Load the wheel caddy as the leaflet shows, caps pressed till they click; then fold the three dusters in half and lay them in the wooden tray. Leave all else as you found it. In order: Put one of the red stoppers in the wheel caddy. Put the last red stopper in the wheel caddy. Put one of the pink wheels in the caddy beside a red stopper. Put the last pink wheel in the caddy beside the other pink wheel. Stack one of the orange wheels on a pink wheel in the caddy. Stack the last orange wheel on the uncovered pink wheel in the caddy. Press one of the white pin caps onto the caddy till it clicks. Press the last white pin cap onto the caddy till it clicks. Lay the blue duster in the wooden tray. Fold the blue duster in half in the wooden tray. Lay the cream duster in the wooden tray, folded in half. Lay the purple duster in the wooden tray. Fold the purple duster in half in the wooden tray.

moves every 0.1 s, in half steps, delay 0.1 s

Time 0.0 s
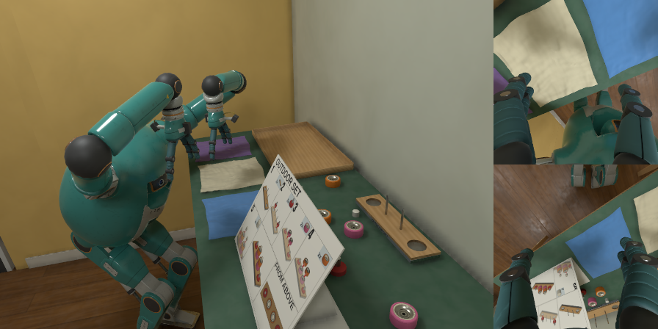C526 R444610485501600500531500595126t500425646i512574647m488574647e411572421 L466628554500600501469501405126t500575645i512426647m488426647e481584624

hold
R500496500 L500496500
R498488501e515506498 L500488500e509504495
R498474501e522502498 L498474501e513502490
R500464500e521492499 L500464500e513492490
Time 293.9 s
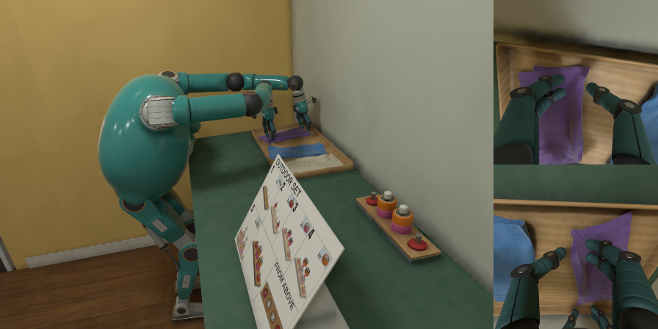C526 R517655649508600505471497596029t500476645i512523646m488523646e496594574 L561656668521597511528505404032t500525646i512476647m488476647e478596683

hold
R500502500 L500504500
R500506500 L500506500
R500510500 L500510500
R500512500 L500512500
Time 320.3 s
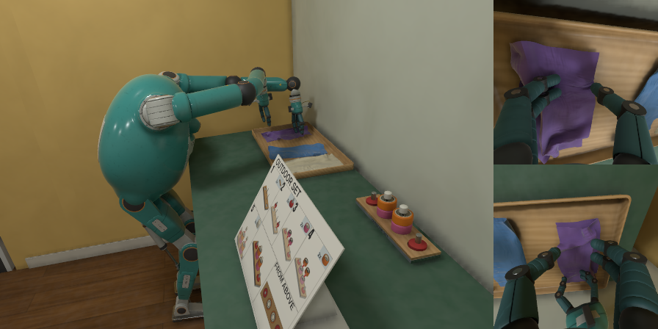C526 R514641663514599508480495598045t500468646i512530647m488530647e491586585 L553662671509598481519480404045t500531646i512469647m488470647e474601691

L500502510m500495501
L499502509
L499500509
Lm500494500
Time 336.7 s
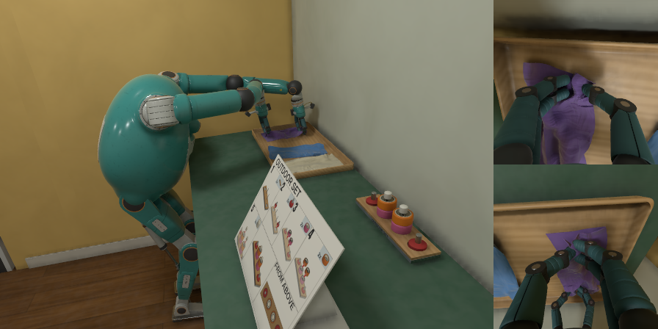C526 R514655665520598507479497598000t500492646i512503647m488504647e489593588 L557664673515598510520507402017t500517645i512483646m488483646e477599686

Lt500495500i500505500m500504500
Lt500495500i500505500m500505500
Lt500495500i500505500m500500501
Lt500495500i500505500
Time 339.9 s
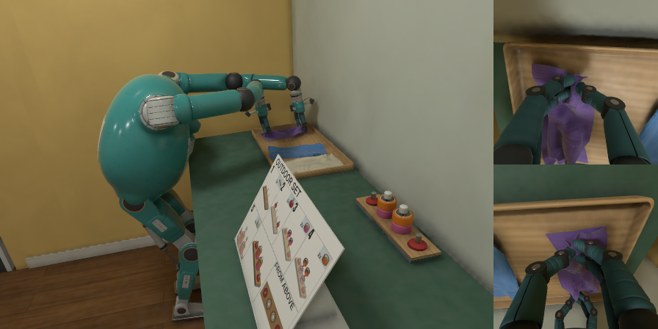C526 R514655665520598507479497598000t500492646i512503647m488504647e489593588 L558658674518598508520505402001t500507646i512492648m488485646e476597689

L500490503498500499500e498504506
L500492500498500499500
hold
L500496500
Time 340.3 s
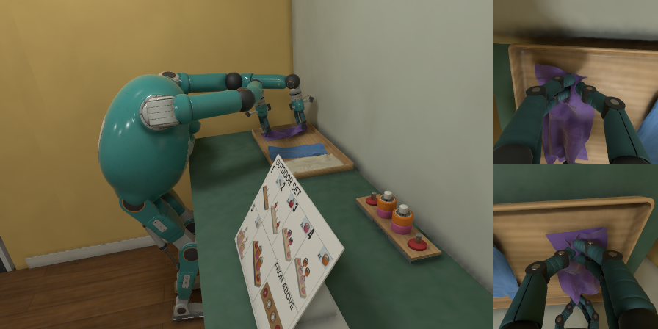C526 R514655665520598507479497598000t500492646i512503647m488504647e489593588 L558656674519598507520503402001t500507646i512492648m488485646e475597691

hold
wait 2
R499496502 L500496503t500493497i500508497
R498492503 L502490504500500497500
R496484505501500498500e499484502 L503484507
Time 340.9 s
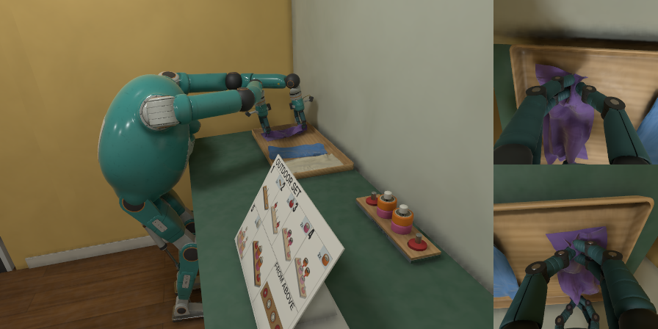C526 R514655666520598507479497598000t500492646i512503647m488504647e489593588 L558656674519598507520504402001t500507646i512492648m488485646e475597691

R495482506501500496500 L501482508500500497500
R494480508 L500478510499500494500
R493482510500500497500 L499480512499502494500
R495478511502502497500 L502480514501500496500
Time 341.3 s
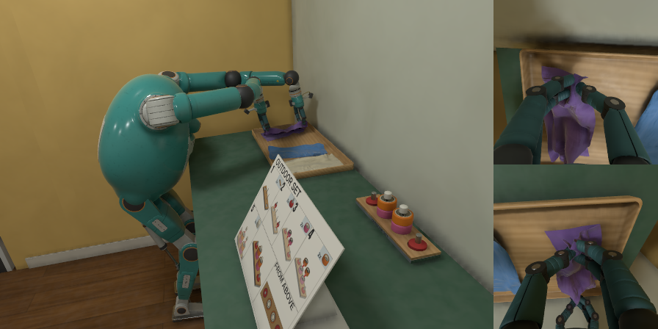C526 R513651667522597508479497598000t500492646i512503647m488504647e489590589 L558652676522597507520502402001t500507646i512492648m488485646e474595694

R495480511502500497500 L503480512501500496500
R496482509500500497500 L501482513
R495482514500500497500 L499482514498500496500
R494484515 L501484516498500496500
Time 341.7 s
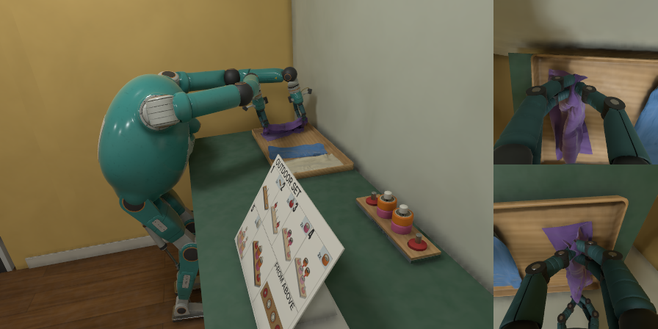C526 R512647669524597508479497598000t500492646i512503647m488504647e488587591 L558647679525596507520502402001t500507646i512492648m488485646e473593697

R493484513500500497500 L500484517500500497500
R495484514 L501484516500500497500
R494484515501500498500 L500484517
R493486517501500498500 L500486520500500497500
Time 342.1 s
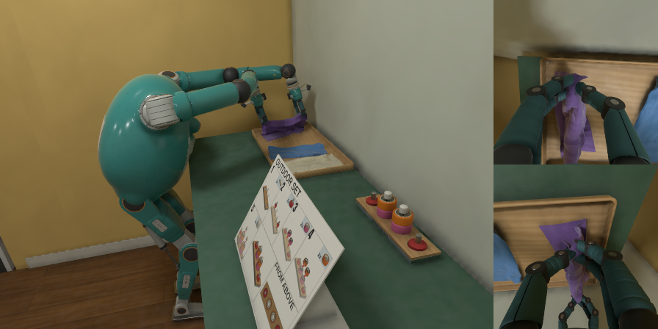C526 R511643672526596508480497598000t500492646i512503647m488504647e486585594 L559644682528596506520501402001t500507646i512492648m488485646e471592700

R495486516 L500486520
R495488516500500497500 L499490519
R495490514 L498492516498500499500
R496494509501500498500 L499494512
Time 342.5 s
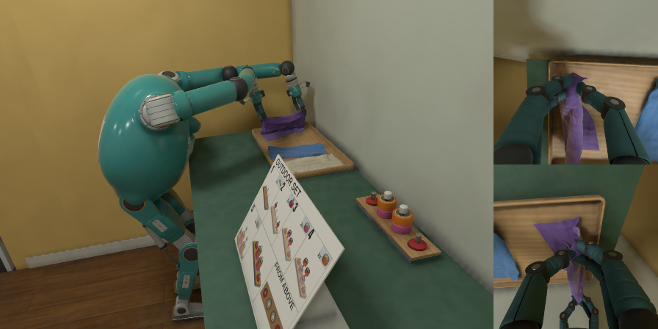C526 R509640676527596508480497598000t500492646i512503647m488504647e483584597 L558641686529595506520500402001t500507646i512492648m488485646e470590702

R497496508 L500496507
L500498503501500498500
hold
hold
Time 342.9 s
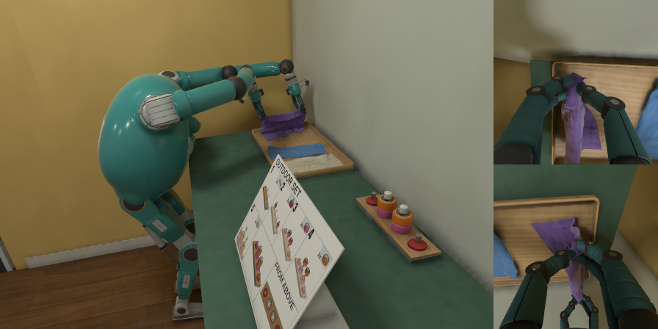C526 R509639678528596509480497598000t500492646i512503647m488504647e482583598 L558640688530595506520500402001t500507646i512492648m488485646e469590703

hold
hold
R501492498 L501492498
R502484494 L502484494
R501474488 L503474490
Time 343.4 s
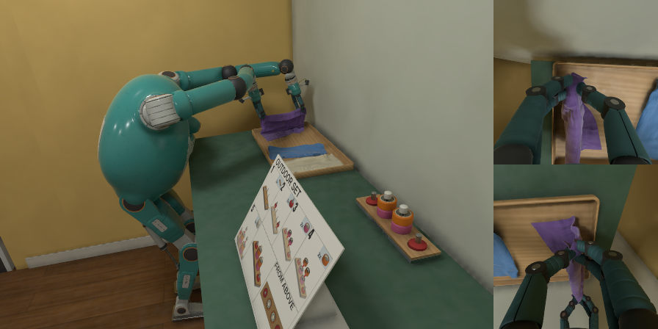C526 R509638677528596509480497598000t500492646i512503647m488504647e482583598 L559639688530595506520500402001t500507646i512492648m488485646e469590704

R501468486499500502500 L503470485
R502464484499500504500 L505466484
R503466482 L503466482
R504468481 L503466482
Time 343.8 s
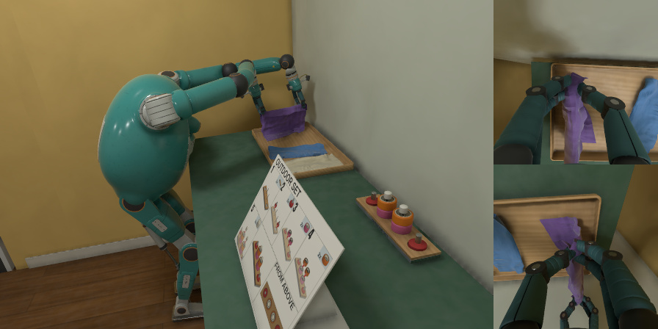C526 R509631674526596509480497598000t500492646i512503647m488504647e484580596 L559632685530595506520500402001t500507646i512492648m488485646e470587702

R503468482499500502500e509476484 L504468481
R503468482499500504500 L504470481
R504468481 L504470481
R504470478499500502500 L505470479
